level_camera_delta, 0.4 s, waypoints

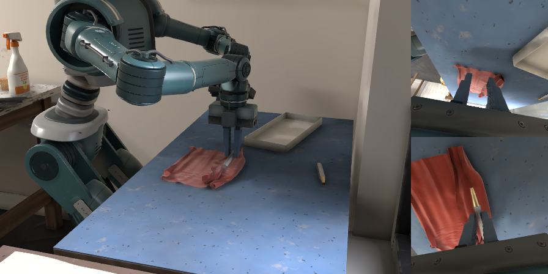R 70 422 1142, 0 100 0, 95 0 -32, 12. L 54 400 1353, -20 81 -55, 94 1 -33, 30. Base. Camera 475, 0 32 95, 100 -1 0

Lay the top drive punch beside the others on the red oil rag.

R465505513500502500488 L500500500501500500500 B500500500
